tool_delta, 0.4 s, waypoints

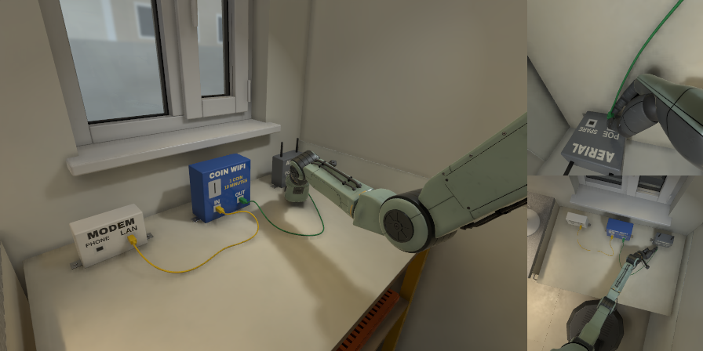R 136 428 927, -5 11 99, 1 99 -11, 0, tips 20 43 148, 21 70 150, 9 54 76, -13 52 68. Base. Camera 472, 1 40 91, 100 -3 0

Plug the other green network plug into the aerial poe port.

R491499510499499501500t502515494i503483494m500500500r500500500 B500500501
